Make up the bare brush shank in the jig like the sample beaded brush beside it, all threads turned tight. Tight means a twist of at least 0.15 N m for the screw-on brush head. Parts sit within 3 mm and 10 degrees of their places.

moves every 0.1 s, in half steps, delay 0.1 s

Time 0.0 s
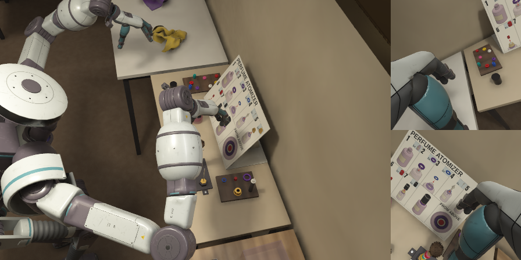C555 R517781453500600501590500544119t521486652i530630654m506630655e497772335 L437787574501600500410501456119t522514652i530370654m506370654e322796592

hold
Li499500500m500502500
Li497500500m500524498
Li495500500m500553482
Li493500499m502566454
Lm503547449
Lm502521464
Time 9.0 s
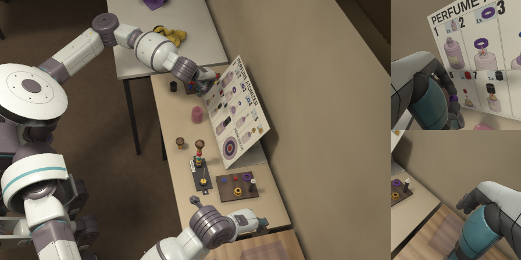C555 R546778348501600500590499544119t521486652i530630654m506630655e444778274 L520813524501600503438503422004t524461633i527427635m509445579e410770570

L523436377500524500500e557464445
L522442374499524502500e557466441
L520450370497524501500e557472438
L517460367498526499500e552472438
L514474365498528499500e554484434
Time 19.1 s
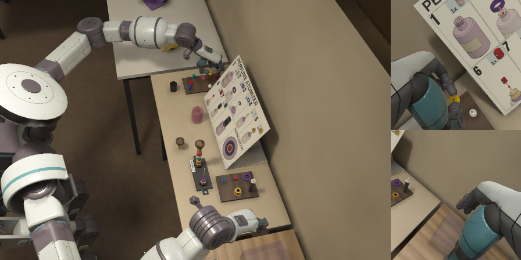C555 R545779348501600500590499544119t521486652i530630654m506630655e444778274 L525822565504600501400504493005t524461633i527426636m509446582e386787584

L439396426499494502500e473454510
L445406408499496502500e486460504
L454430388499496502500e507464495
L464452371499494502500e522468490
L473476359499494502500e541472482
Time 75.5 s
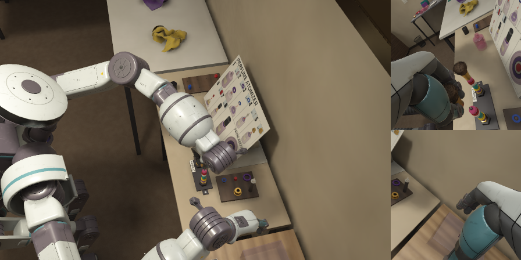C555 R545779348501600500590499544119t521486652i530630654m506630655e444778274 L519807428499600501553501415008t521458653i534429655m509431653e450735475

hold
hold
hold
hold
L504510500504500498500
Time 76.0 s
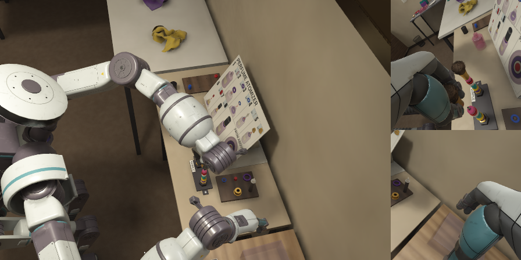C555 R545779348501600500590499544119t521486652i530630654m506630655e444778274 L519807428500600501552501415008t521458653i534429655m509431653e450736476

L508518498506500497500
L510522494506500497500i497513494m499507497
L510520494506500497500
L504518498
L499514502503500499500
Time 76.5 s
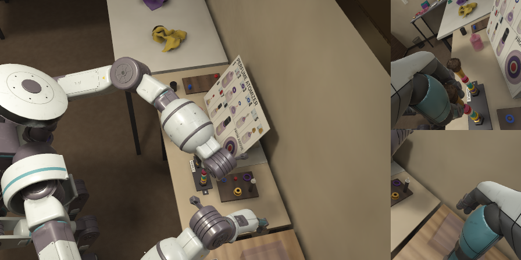C555 R546779348501600500590499544119t521486652i530630654m506630655e444778274 L521812428502600505553504415007t521458653i534429655m508431653e451739472

L495510504
L494510503e505510512
L497510501
L500510500
hold
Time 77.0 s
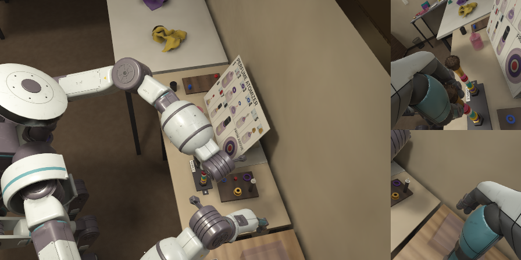C555 R545779348501600500590499544119t521486652i530630654m506630655e444778274 L521815428502600506553504415007t521458653i534429655m508431653e452741474

hold
hold
L500502500500520500500t504481494m500506498e503506515
L500504500500544500500t503483495i497513496e505514540
L497508501499576502500t503484495i497512496m500505498e507530576
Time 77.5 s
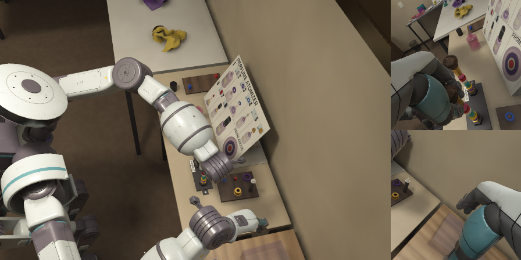C555 R545779348501600500590499544119t521486652i530630654m506630655e444778274 L521815428503600506545504411007t521458653i534429655m509431654e453742475

L497506501500600500500t503485495m500504498e499526601
L497506501498616499500t503485496e495526613
L497504501498620499500m500503499
L497506501498620499500t502486496e476522629
L499506502498618499500i498512496
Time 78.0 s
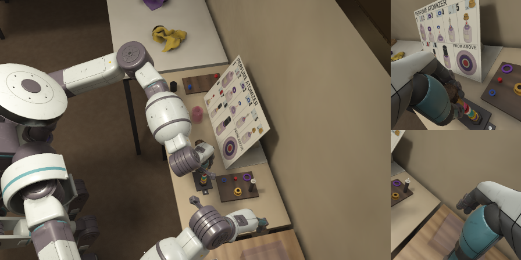C555 R545778348501600500590499544119t521486652i530630654m506630655e444778274 L520816428506600502456504410008t522458653i534429655m509431654e451746499

L501506503497618501500
L500506504497618501500e452528631
L498506503497612501500i497511496e452536620
L499506502497606501500e454540603
L502506501496596500500
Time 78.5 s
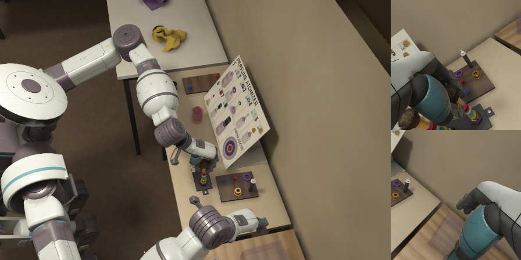C555 R545778348501600500590499544119t521486652i530630654m506630655e444778274 L520816429505600497401505490008t522458653i535429655m509431654e442753530

Re502500501 L503506502496584500500e472546560
L503506502496576502500
L502506501496574502500
L503506499496572502500
L504506500497570501500
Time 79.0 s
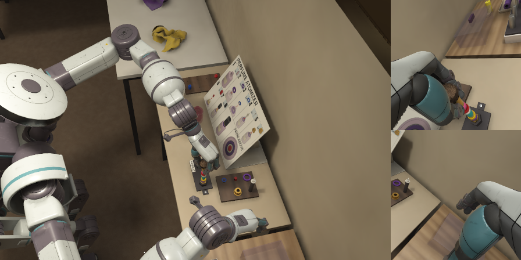C555 R545779348501600500590499544119t521486652i530630654m506630655e444778274 L520816429502600494419505559008t522458653i534429655m509432654e436763543

L503506499497570501500e515560490
L503506499498574503500e520550477
L504506498498576503500
L505504496499578502500e540548442
L503504495501586503500
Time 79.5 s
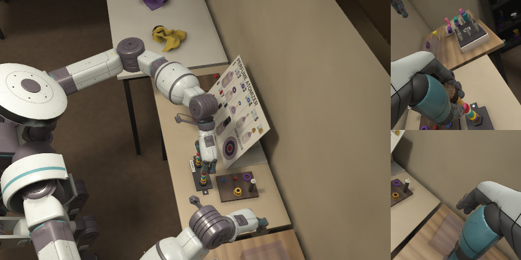C555 R545778348501600500590499544119t521486652i530630654m506630655e444778274 L521816429498600494470505595008t522458653i534429655m509431654e440777540

L503504495501596503500t501487496m500502499e553530401
L503504495501604503500
L501504494501608503500e555486365
L500504493502610504500e549454355
L501502494503612502500
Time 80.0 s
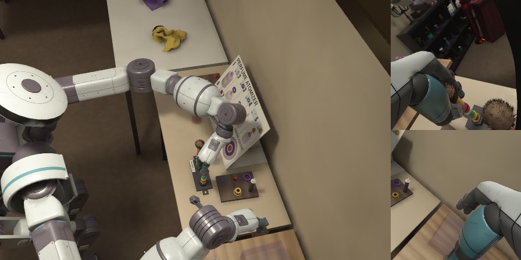C555 R545779348501600500590499544119t521486652i530630654m506630655e444778274 L521816429495600497554505584008t521458653i534429655m509431654e452783515

L501502494504606500500e530446356
L500502493503584502500e510416388
L500502496504564500500e498390407
Re497500498 L500502500503554499500e489388411
L500502500503552499500t501489497i498510496e483400409
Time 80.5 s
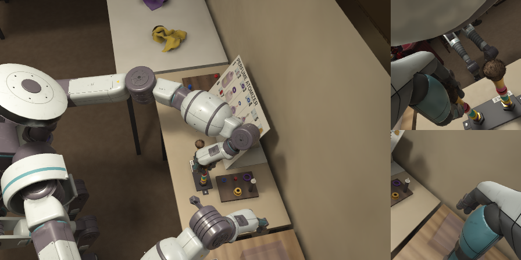C555 R545778348501600500590499544119t521486652i530630654m506630655e444778274 L521816428495600502597505523008t521458653i534429655m509431654e458765485

L503500499503550499500t500495499i499504499m500501500e479420412
L500500500501548498500t500501500i500499500m500499500e483442437
L497502501501534498500
Lt500501500m500499500
Li499500500m500498500
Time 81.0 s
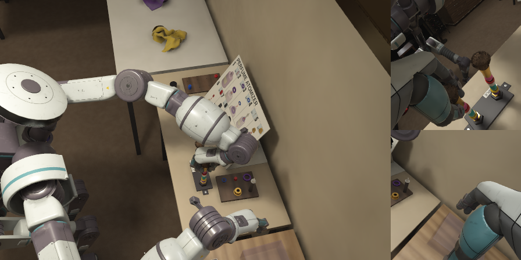C555 R545779348501600500590499544119t521486652i530630654m506630655e444778274 L521816428497600504599504486011t522460653i535427655m509430654e454747469

Lt500502500i500498500m500497500
L501500498t500506499i500493499m500491500
Lt500510500i500487499m500487500
Lt500507500i499491499m500490500
Lt500502500i499496500
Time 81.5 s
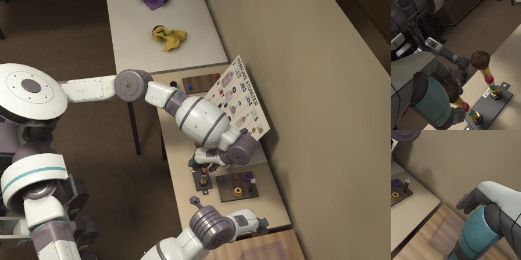C555 R546779348501600500590499544119t521486652i530630654m506630655e444778274 L521816428497600505599504486029t521468653i534418654m509419654e454747468

L502500501500498500500t500498500
L502498504495484497500e505508531
L501496505491464495500i500501500e503514571
L499498509492434493500m500500501e508530606
L500500507496410495500e507548624
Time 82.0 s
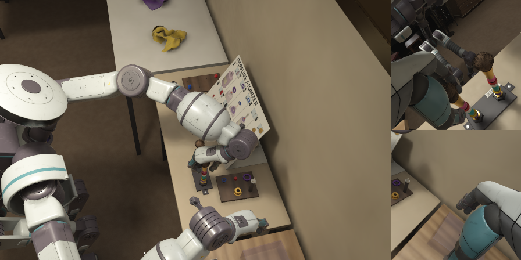C555 R546779348501600501590499544119t521486652i530630654m506630655e444778274 L521816428499600501600501502030t521467653i533417654m509416654e455749475

L501504503498396499500e498564640
Re502500501 L500502500497390501500e486566649
L500500500497388501500
L499500502496384500500
Re501500498 L497498501497384498500e443464631
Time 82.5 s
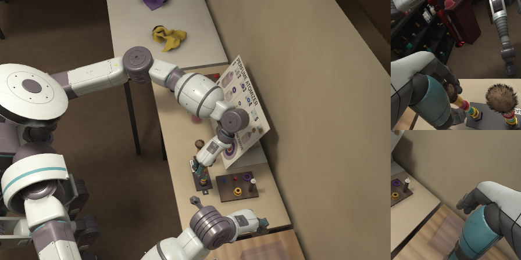C555 R546779348501600500590499544119t521486652i530630654m506630655e444778274 L522817429500600502558499582030t521467653i533417654m509416655e453760508

L496500502497384498500e432434613
L497498501497390498500
L497500501497398498500e438392543
L498502499497406498500
L498500499498418496500e447358465
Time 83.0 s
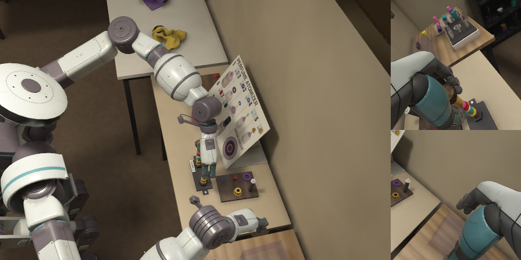C555 R545779348501600500590499544119t521486652i530630654m506630655e444778274 L521817429499600501474498597030t521467653i533417654m509416655e438743530

L498498499499428497500
L499498502501434498500e458372413
L501500503501440498500e463392405
L501502503499450497500e470420420
L499500502501456498500e482456451
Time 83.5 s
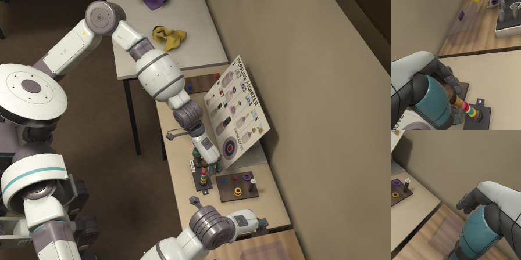C555 R545779348501600500590499544119t521486652i530630654m506630655e444778274 L521817429499600500419499559030t521467653i533417654m509416655e427711514

L499500502501458498500e494482478
L500500500501458498500e500494484
L501500498501456498500e504496481
L500502496503442499500e508500474
L500502496503428499500e518508473
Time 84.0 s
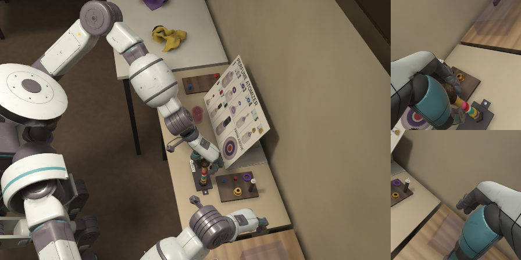C555 R546779348501600500590499544119t521486652i530630654m506630655e444778274 L521817429500600500403500523030t521467653i533417654m509416655e425705506

L499504497501418498500e531528479
L502502497501408498500e549554482
L501504498502398501500e567582481
L502502497502392501500e579606476
L499504495503390502500e583626469
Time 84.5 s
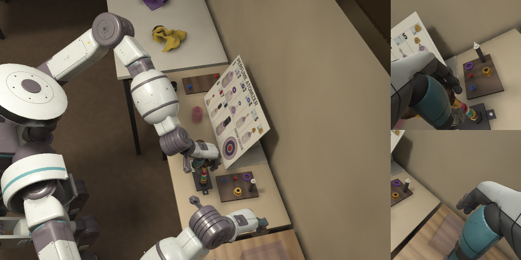C555 R545778348501600500590499544119t521486652i530630654m506630655e444778274 L522818428500600499415500447030t521467653i533417654m509416655e435715502

L499502495503386502500e583646460
L498504496503384502500e576658452
L498504499502384504500
L499506502502386504500i500501500m500502500e528544412
L498502499502386504500t500496500i500504500m500505500e505482399
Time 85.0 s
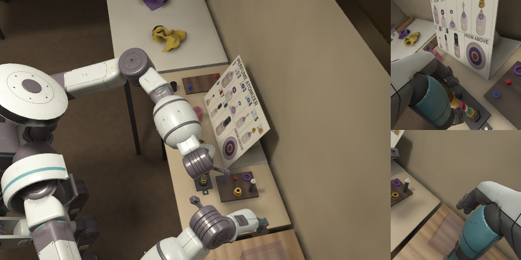C555 R546779348501600500590499544119t521486652i530630654m506630655e444778274 L522818428501600499500499400030t521467653i533417654m509416655e453749493

L497498498503388502500m500506500e495464400
L498498499501410503500t500496500i500504500m500506500e482440399
L502498501499442502500t500496500i500504500m500506500e475436416
L503494502497474501500i500504500m500506499e482456448
Lt500497500i500505500m500506499
